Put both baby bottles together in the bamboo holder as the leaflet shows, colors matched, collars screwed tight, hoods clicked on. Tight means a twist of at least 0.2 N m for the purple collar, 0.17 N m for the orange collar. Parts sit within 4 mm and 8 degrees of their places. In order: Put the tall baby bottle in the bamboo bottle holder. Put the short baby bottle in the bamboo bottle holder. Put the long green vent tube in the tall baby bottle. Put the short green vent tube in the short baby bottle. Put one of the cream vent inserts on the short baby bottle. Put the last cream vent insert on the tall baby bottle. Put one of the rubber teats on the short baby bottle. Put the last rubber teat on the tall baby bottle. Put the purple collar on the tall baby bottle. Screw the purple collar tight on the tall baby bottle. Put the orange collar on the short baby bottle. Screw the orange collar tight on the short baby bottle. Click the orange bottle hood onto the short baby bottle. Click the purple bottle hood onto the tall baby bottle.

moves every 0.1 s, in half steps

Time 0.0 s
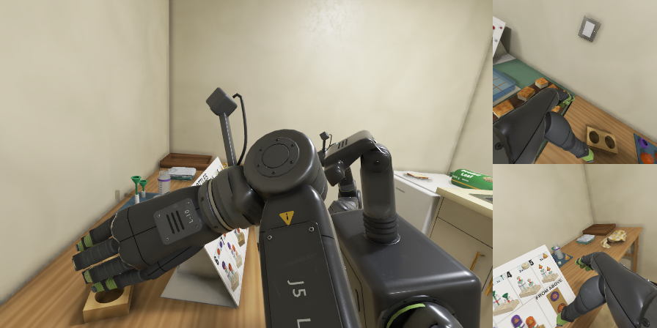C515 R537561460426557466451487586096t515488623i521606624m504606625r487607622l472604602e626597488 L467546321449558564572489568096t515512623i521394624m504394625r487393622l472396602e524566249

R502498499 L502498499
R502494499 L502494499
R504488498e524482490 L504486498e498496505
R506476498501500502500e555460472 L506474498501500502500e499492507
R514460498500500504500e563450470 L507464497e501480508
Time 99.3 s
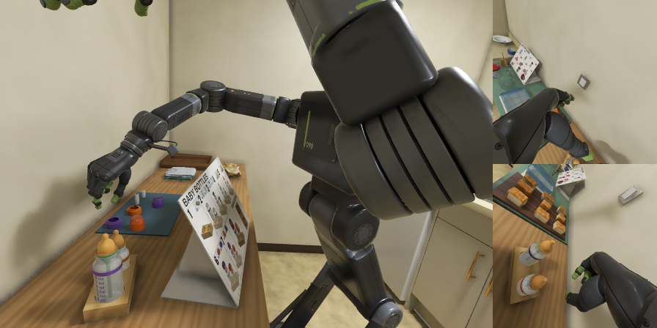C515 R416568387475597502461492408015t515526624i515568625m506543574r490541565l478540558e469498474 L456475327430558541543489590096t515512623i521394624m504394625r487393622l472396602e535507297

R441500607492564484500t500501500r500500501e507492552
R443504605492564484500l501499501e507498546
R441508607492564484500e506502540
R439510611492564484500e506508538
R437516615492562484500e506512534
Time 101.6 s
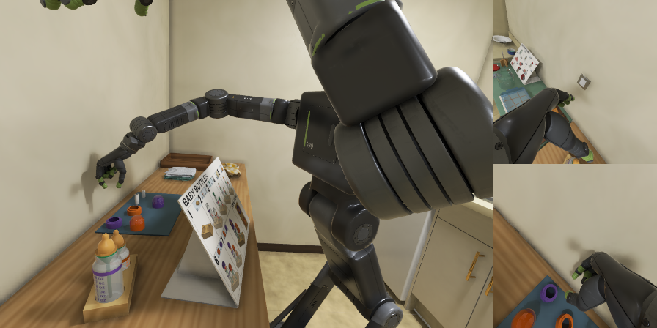C515 R390580438500600500404500473014t515526624i515568625m506543574r490540566l479539559e472504491 L456474327430558541542489590096t515512623i521394624m504394625r487393622l472396602e535507297

R522548504e500516502
R526552502e500514500
R526552502
R520542502
R514524500
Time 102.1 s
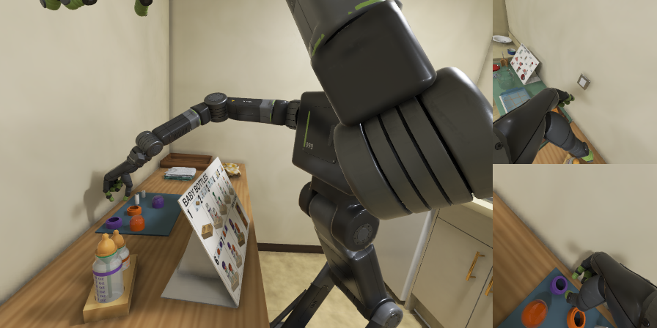C515 R395592438500600500404500473014t515526624i515568625m506543574r490540566l479539559e472508491 L456474327430558541542489590096t515512623i521394624m504394625r487393622l472396602e535507297

hold
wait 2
Rt500499500i500501500m500500501
Rt500491502i500511502m500501509
Rt500477502i503522502m498514535
Rt500469500i506530500m498537547
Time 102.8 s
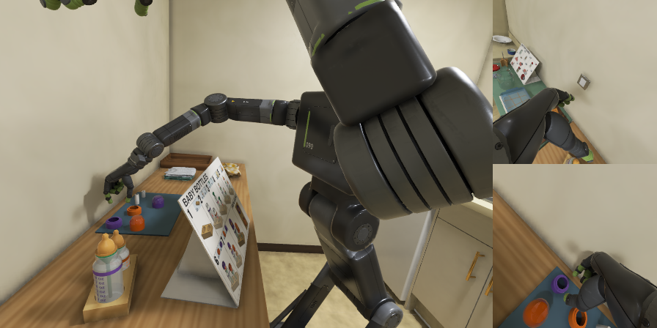C515 R395593438500600500404500473030t515517626i516580628m506544589r490540566l479539559e472509491 L456474327430558541542489590096t515512623i521394624m504394625r487393622l472396602e535507297

Rt500471497i507524498m500555537
Ri506515496m502544515
Ri503507498m502528502
hold
Rm500506500
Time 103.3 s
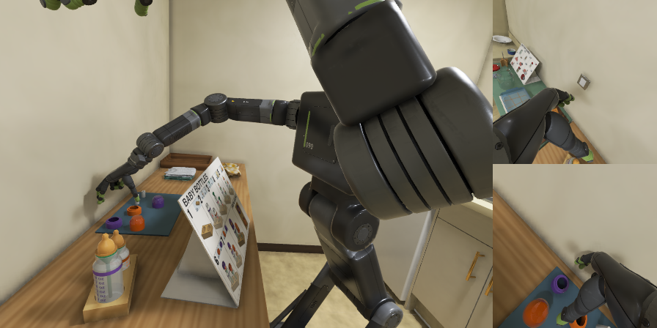C515 R395593438500600500404500473096t515488623i524606624m506604625r490540566l479539559e472509491 L456474327430558541542489590096t515512623i521394624m504394625r487393622l472396602e535507297

hold
R496506500t500510501i500494501m500493500
R486522500t500516501i500489501m500488500
R476542498498500500500t500515501i500488501m500488500
R474560496t500511500i500488500m500488500
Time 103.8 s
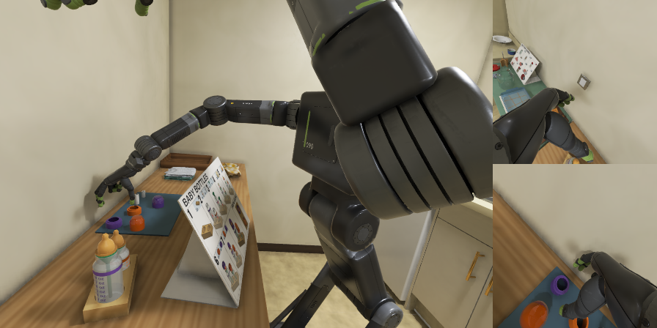C515 R393597438500600500404500473078t515502624i523595625m506595625r490540566l479539559e471512488 L456474327430558541542489590096t515512623i521394624m504394625r487393622l472396602e535507297

R478568496i500495500m500495500
R488572498t500503500i500496500m500495500
R496564500t500503500i501500500m500499500
R502552502t500505500i500499500m500498500r500500498l500500499e504540472
R502532500t500499500i500501500r500500501l500500501e502524476
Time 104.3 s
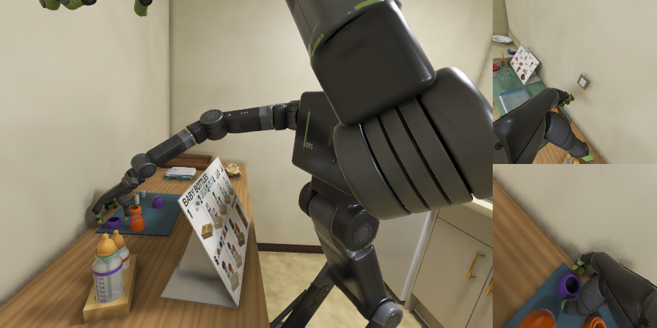C515 R389613438500600500404500473063t515510624i524589626m506588625r490540565l479539559e471525480 L456474327430558541542489590096t515512623i521394624m504394625r487393622l472396602e535507297

R502514500t500503500i500498500m500497500r500500499l500500499
Rt500497500i500497500m500498500r500500501l500500501
hold
hold
Rt500503500i500498500m500497500
R502496500500498500500t500509500i500493500m500492500
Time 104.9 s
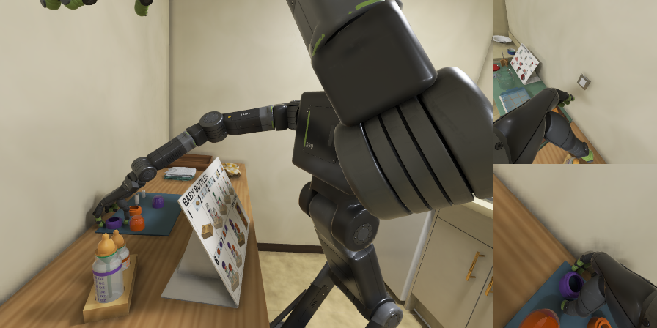C515 R389615438500600500404500473062t515509624i524586626m506585625r490540566l478539560e471527478 L456474327430558541542489590096t515512623i521394624m504394625r487393622l472396602e535507297

R502496500500496500500t500512500i500488500m500488500
R502498500500496500500t500511500i500488500m500488500
R504498502500496500500t500502500i500499500m500499500
R504494500500496500500t501512498i499499499m500497498r500500498l501500498
R508474494500494500500t501521496i499495499m500493497r500500497
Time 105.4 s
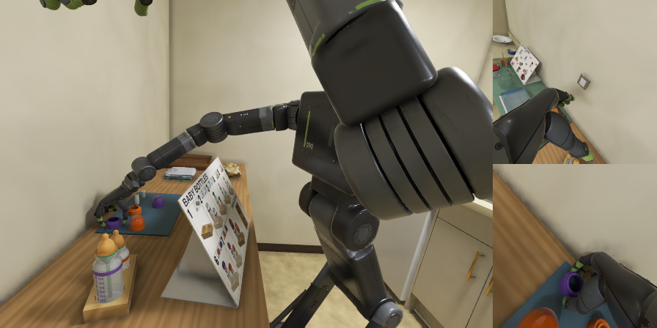C515 R389615437500600500405500470046t515516625i524578626m506578626r490540566l478539559e471527479 L456474327430558541542489590096t515512623i521394624m504394625r487393622l472396602e535507297

R514450480500488500500t501522496i499491499m500490497l501500497
R527428456500476500500t501522495i499487498m500486497r500500497
R543420430500462500500r500500497l501500497
R555416409500450500500t501522495r500500497e496454510
R561418397500442500500r500500497l500500498
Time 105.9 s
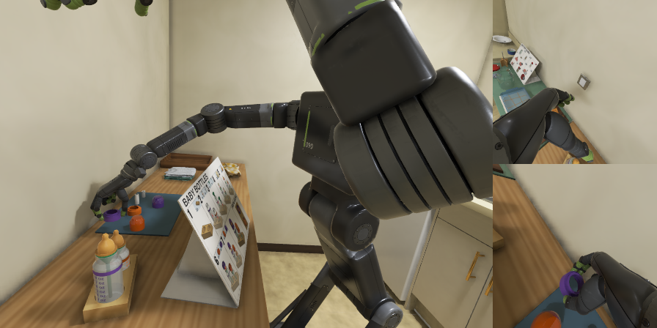C515 R396600425500600500414500448044t515518624i524577625m506577625r490540561l479539555e470517484 L456474327430558541543489590096t515512623i521394624m504394625r487393622l472396602e535507297

R563420393500434500500r500501497l500500498
R563424393500432498500
R563426391498430498500r500501498l500501498
R565428389498428498500e495500448
R565434391500430500500e493498430
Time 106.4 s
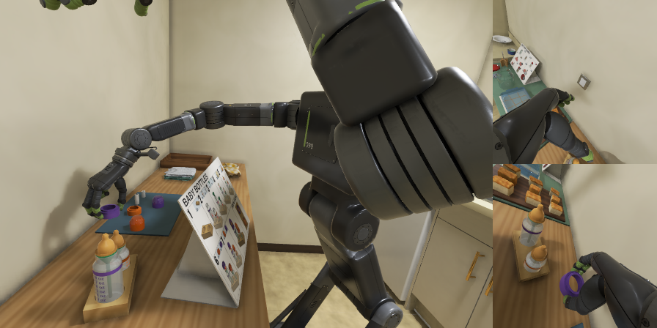C515 R410583399500600500455500411044t515518624i524577625m506577625r490541558l478540552e469515478 L456475327430558541542489590096t515512623i521394624m504394625r487393622l472396602e535507297

R567434387500430500500r500501499l500501499e497496414
R567440387500436500500e501498402
R567444385498440500500e507496390
R567456387500448500500r499501499l500501499e515494382
R563468395500460500500
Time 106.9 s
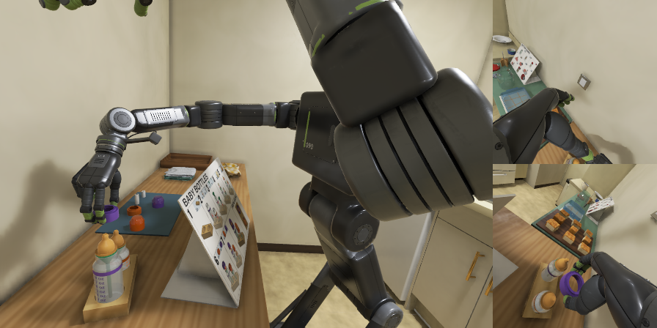C515 R423570374500600500502500400044t515518624i524577625m506577625r490542557l478541551e469513455 L456475327430558541542489590096t515512623i521394624m504394625r487393622l472396602e535507297

R549492419500476500500
R531514450
R516518480
R506508496
hold
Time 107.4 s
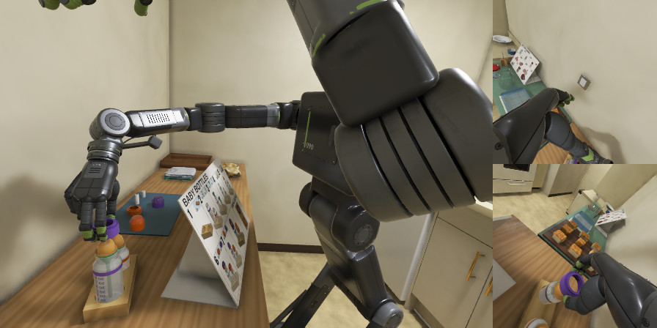C515 R432570359500600500517500401044t515518624i524577625m506577625r490543556l478542551e472515442 L456475326430558541542489590096t515512623i521394624m504394625r487393622l472396602e535507297

hold
hold
hold
hold
R502498506
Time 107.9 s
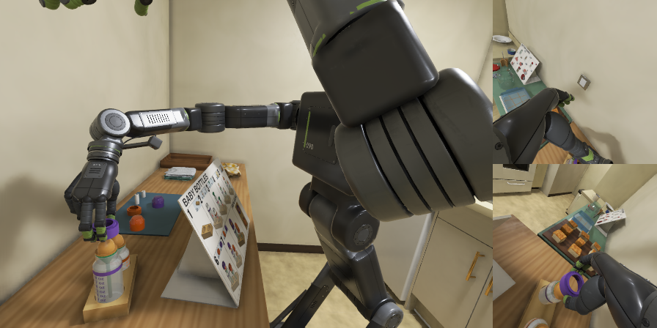C515 R432570358500600500516500401044t515518624i524577625m506577625r490543556l478542551e472515442 L457474326430558541543489590096t515512623i521394624m504394625r487393622l472396602e535507297

hold
hold
hold
hold
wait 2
Re504518496
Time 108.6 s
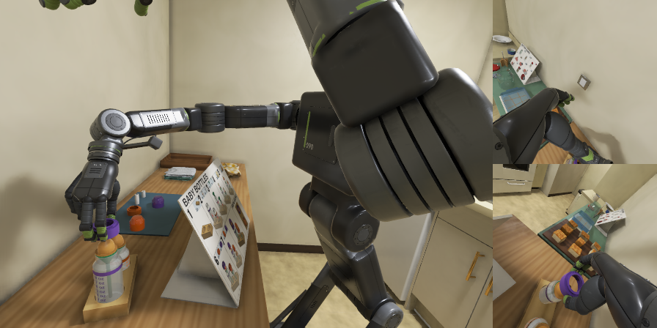C515 R432570359500600500516500401044t515518624i524577625m506577625r490543556l478542551e472515443 L456475326430558541543489590096t515512623i521394624m504394625r487393622l472396602e535507297

hold
R502498504e504528492
Re504522492
hold
hold
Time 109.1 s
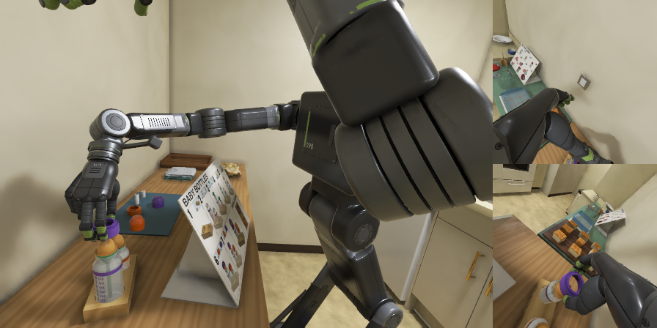C515 R432570359500600500516500401044t515518624i524577625m506577625r490543556l478542551e473520442 L456474326430558541542489590096t515512623i521394624m504394625r487393622l472396602e535507297

hold
R500508506494500498500
R498518508488500494500
R496526512484500492500
R496526510484500492500
R498526510484500492500
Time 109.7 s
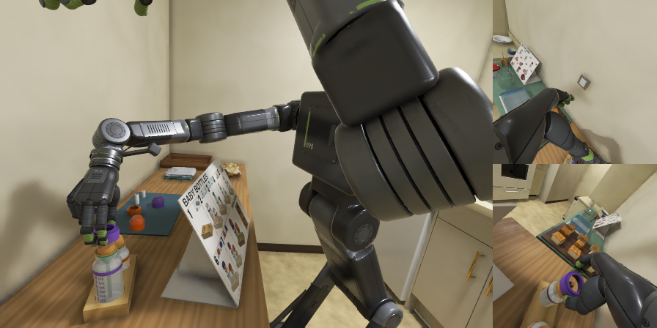C515 R431575360505600491516491402044t515518624i524577625m506577625r490543556l478542551e473525445 L456475327430558541542489590096t515512623i521394624m504394625r487393622l472396602e535507297

R500528508486500492500
R500524508490500496500
R502520504
R502510502498500500500
R504506500
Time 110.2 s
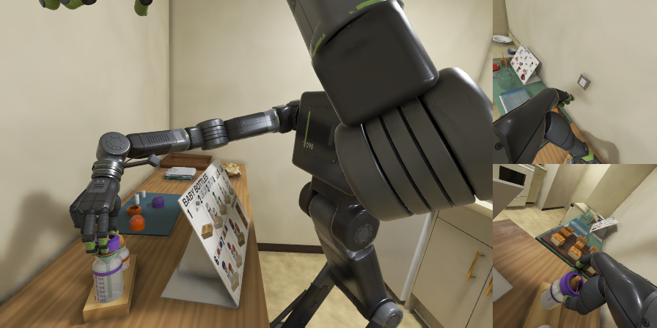C515 R431580360508598484516483403044t515518624i524577625m506577625r490543556l478542551e474530445 L456474326430558541543489590096t515512623i521394624m504394625r487393622l472396602e535507297

R504502500
R504502500
R504500500502500502500
R504500498504500502500
R506500496508500504500
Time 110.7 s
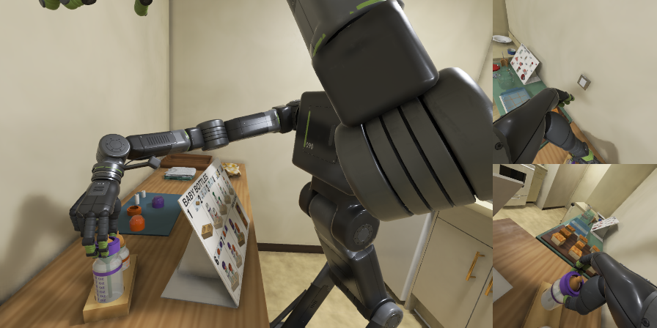C515 R431581359507599485516484403044t515518624i524577625m506577625r490543556l478542551e475530444 L456474326430558541542489590096t515512623i521394624m504394625r487393622l472396602e535507297

R506500496512500506500
R506500498516500510500
R504502500516500510500
R502502502514500508500
R502502504510500506500
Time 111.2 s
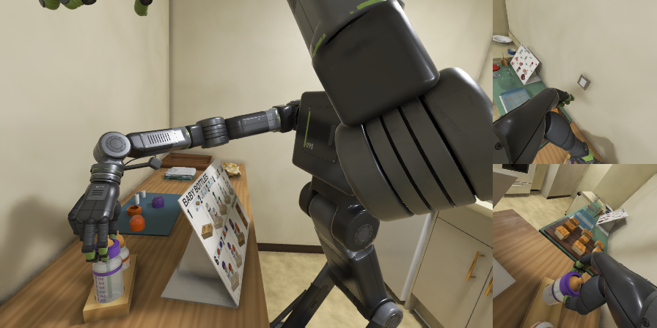C515 R432582359502600496517496401044t515518624i524577625m506577625r490543556l478542551e475527441 L456475326430558541542489590096t515512623i521394624m504394625r487393622l472396602e535507297

R502502504
hold
hold
hold
R502500502t503532491i498485497m500483495
R502504500500502500500t503534490i498483497m500482494
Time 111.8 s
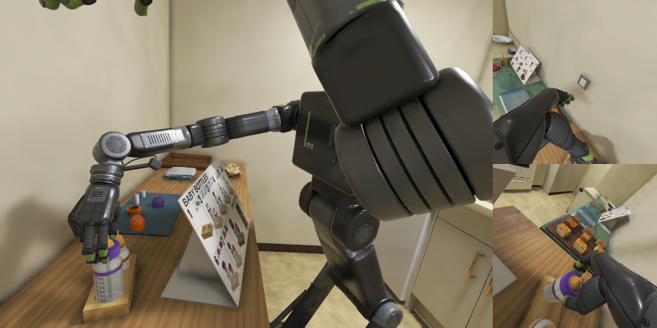C515 R431583359500600500517500401044t515518624i524577625m506577625r490543556l478542551e475527440 L456474326430558541543489590096t515512623i521394624m504394625r487393622l472396602e535507297

R504506500500506500500
R504508502500514500500
R502508504500538500500
R500508504500562500500e479494560
R502508504500576500500
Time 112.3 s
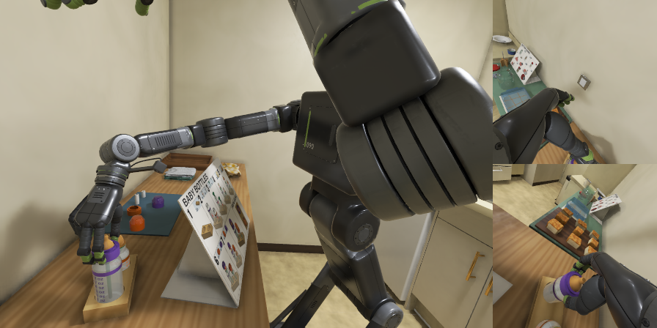C515 R431584358500600500494500400043t515518624i524576625m506577625r490543556l478542551e473527447 L457474327430558541543489590096t515512623i521394624m504394625r487393622l472396602e535507297

R502510504500578500500e486484542
R502510504498578500500e494502524
R502510504500578500500e500508508
R502510504500584500500
R502510504500590500500
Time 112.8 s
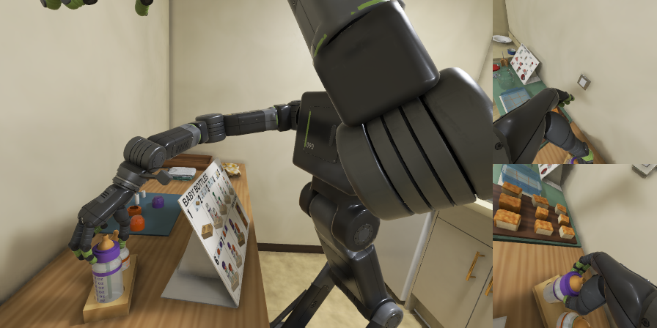C515 R432584359500600500441500420043t515518624i524576625m506577625r490543556l478542551e471525452 L457474327430558541543489590096t515512623i521394624m504394625r487393622l472396602e535507297

R502510504500598500500
R500510504502608500500
R500510504502616500500e535506406
R500510504502620500500e549502389
R502510506502602500500
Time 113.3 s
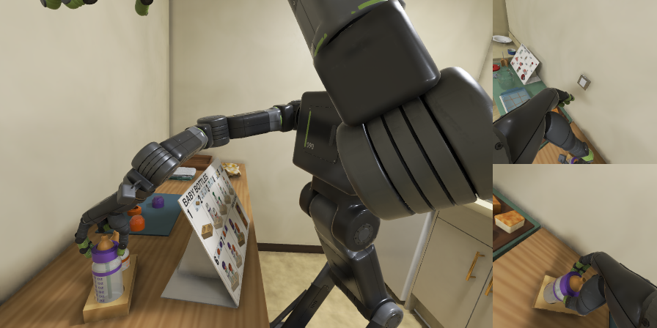C515 R431584358500600499400500502043t515518624i524576625m506577625r490543556l478542551e477525435 L457474326430558541542489590096t515512623i521394624m504394625r487393622l472396602e535507297

R504510506502560500500
hold
hold
hold
hold
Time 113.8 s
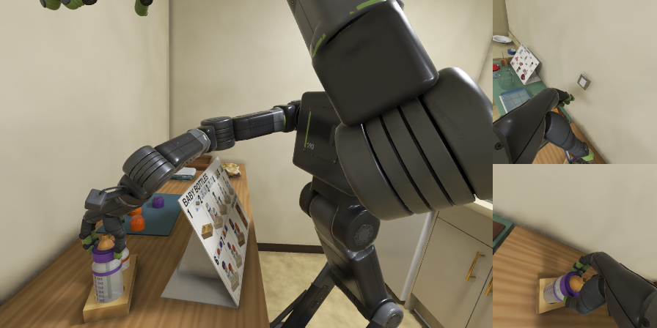C515 R431584359500600500404500528043t515518624i524576625m506577625r490543556l478542551e481525427 L456474327430558541542489590096t515512623i521394624m504394625r487393622l472396602e535507297

R502500504t502522495i499490498m499489497
R502494504t500505500i500498500m500497500
Rt500499500i500501500m500501500
R500496504500494500500t500499500i500501500m501501500
R502498504500456502500t500499500i500502500m500502500
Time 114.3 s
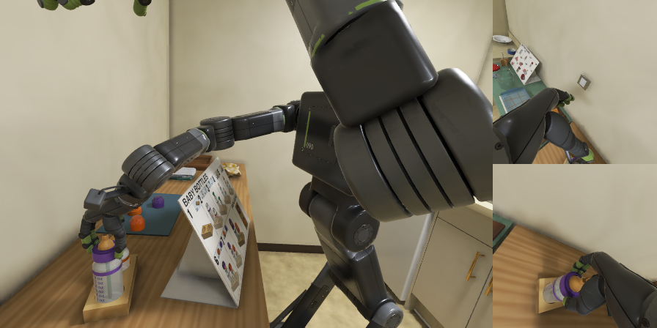C515 R431584359500600500404500527048t515515625i524578625m506578625r490543556l478542551e481525427 L456475326430558541542488590096t515512623i521394624m504394625r487393622l472396602e535507297

R502498504500412502500t500499500i500502500m500502500
R502498506498386500500t500493500i500507500m500507500r500499502l500499501e451494607
R502498504498380498500r501497503l501497503
R502496502498388500500t500496500i500504500m500503500r500498506l500499504
R502496500498398500500r500499504l501499503e485492550
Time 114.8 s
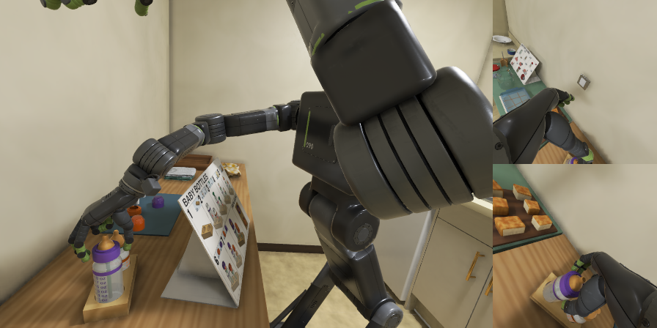C515 R432584359500600501416500446061t515509625i524584625m506585625r490540559l478540553e472525448 L456474327430558541543489590096t515512623i521394624m504394625r487393622l472396602e535507297

R502494500498408500500r500500503l501499505
R500494502498414500500r500500502
R500496502498418500500r500500502l500500504
R498496504498422500500r500500502l500500502
R500498502498420500500r500500502
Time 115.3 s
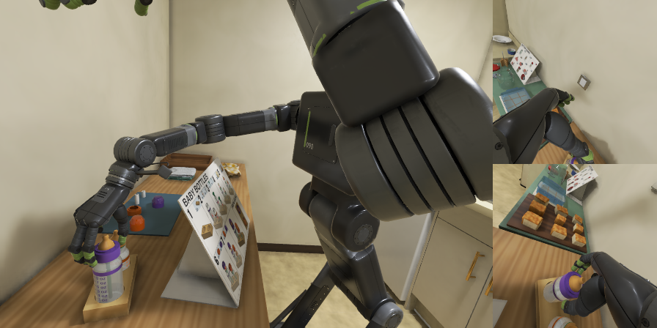C515 R431584359500600501471501404060t515509625i524585625m506584625r490540564l478539559e472526451 L456474326430558541542489590096t515512623i521394624m504394625r487393622l472396602e535507297

R500498502500418500500r500500502
R504498502498428500500
R506496502498458500500
R504498502
R502498504500498502500
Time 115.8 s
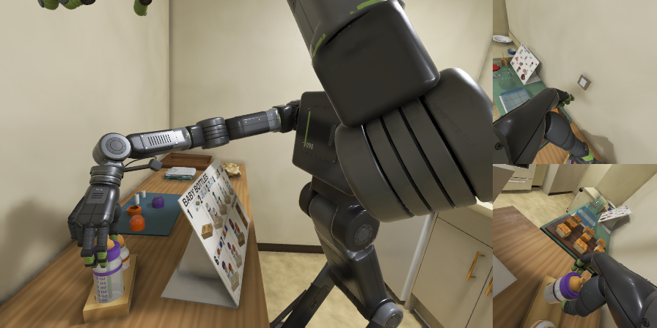C515 R432584358501600500516500401060t515509625i524585625m506584625r490540566l478539560e475527440 L456475326430558541542488590096t515512623i521394624m504394625r487393622l472396602e535507297

hold
hold
Rt500501500i500498500m500498500
R500498502502502500500t500506500i500493500m500493500
R500498502502504500500t500511500i500488500m500488500
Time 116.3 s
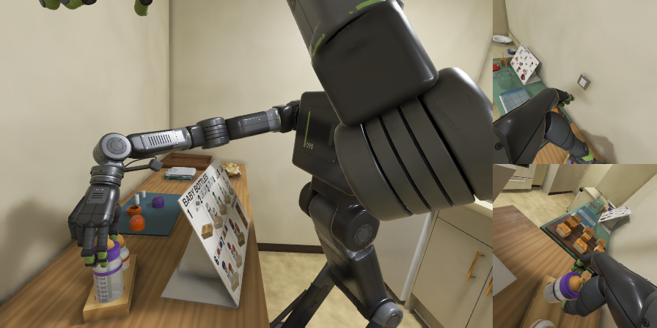C515 R431584359500600500516500401056t515510625i524582625m506582625r490540566l478539560e475527440 L456474326430558541543489590096t515512623i521394624m504394625r487393622l472396602e535507297

Rt500511500i500488500m500489500
R502500504500506500500t500501500i500494500m500498500
R502504506500512500500t501512498i499496499m500496498r500500499l500500499
R500506506500536500500t502526494i498491497m500490496r500500497l501500497
R500508506500562500500t504536490i498485496m499484495e481496562
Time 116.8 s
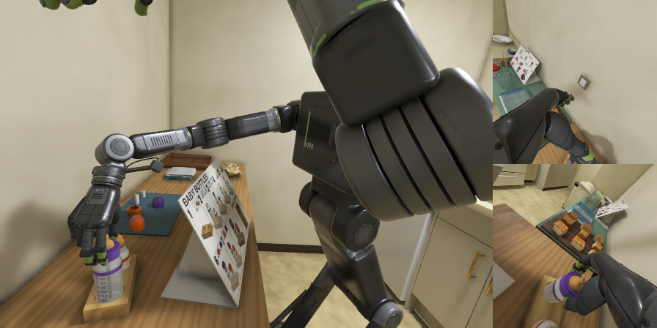C515 R431584358500600501505501400045t514516624i524575625m506576625r490540564l479539558e474528443 L457474326430558541542489590096t515512623i521394624m504394625r487393622l472396602e535507297

R502508504500578500500t504533491i498484496r500500497l501501497
R504508504500580500500t504534490i498481496m499481494r500500497l501501497e486486540
R502508504500578500500e496506522
R502506504500578500500r500500497l500500498e500510506
R502506504500584500500
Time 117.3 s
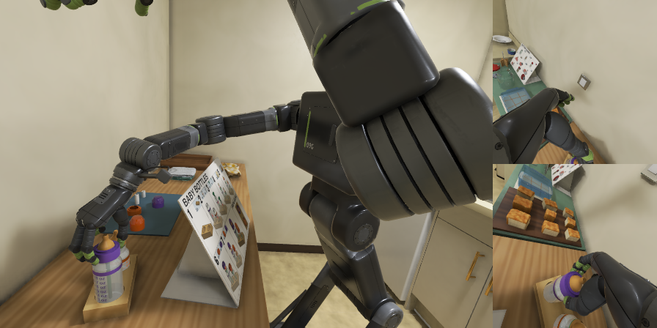C515 R431584359500600500445500417043t514517624i525575625m506576625r490540560l479540554e472526452 L457475326430558541542489590096t515512623i521394624m504394625r487393622l472396602e535507297

R502508504500590500500m500482495r500501497l500500498
R502508502500600500500
R502508504502610500500
R502508504502602500500t505533491i497483496r500501499l500501499e529504420
R502506504502576500500
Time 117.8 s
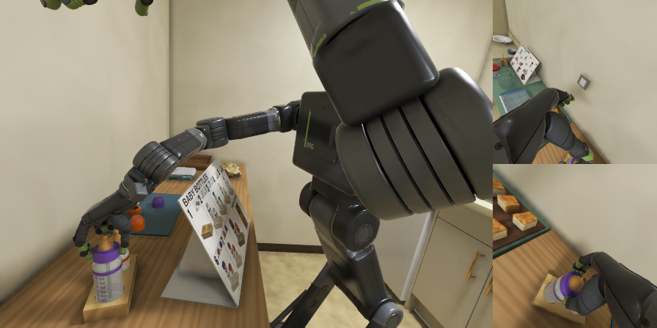C515 R431584359501600500401500483043t514517624i525575625m506576625r490541557l479540552e475527440 L457474327430558541542489590096t515512623i521394624m504394625r487393622l472396602e535507297

R502506504502552500500
R502506504500542500500t504533491m500483495r499501499l500501499
R502508506500540500500
R502508504502540500500
R504506504502532500500
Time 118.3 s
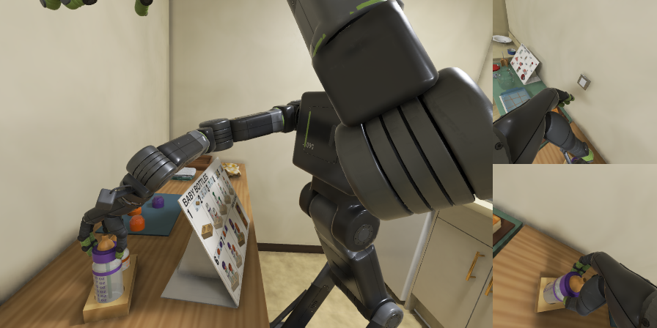C515 R431584359500600499402500520043t515516624i524575625m506575625r490542556l478542551e480527430 L457474327430558541542489590096t515512623i521394624m504394625r487393622l472396602e535507297

R504506504502520500500
hold
hold
hold
R502498504t503525495i499487498m500487497r500501500
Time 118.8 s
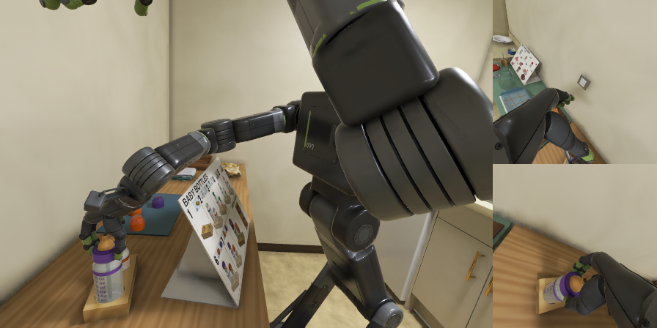C515 R431584359500600500404500529043t515516624i524575625m506575625r490542556l478542551e481527427 L456474327430558541542489590096t515512623i521394624m504394625r487393622l472396602e535507297

R502492504t501509499i499496499m500496499
Rt500499500i500501500m500501500r500499500
R502494502498492500500r500499500
R502496502498454500500t500499500i500502500m500502500e473498546
R502498502500412500500t500499500i500502500m500502500
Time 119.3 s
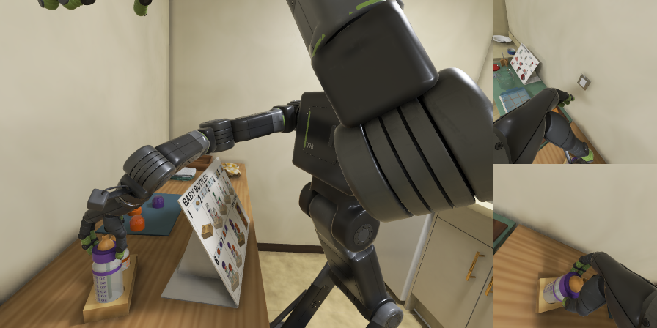C515 R431584358500600500402500519048t515514624i524577625m506578625r490542556l478542551e479527430 L456475326430558541543488590096t515512623i521394624m504394625r487393622l472396602e535507297

R500498506500386500500t500494500i500506500m500505500r500500501l500499501
R500496504500380500500t500494500i500507500m500507500r500498503e465496594
R502496504498388500500t500496500i500505500m500505500r500499506l500499504
R502496500498398500500t500499500m500502500r500499504e483484550
R502496500498408500500r500500503l501499506
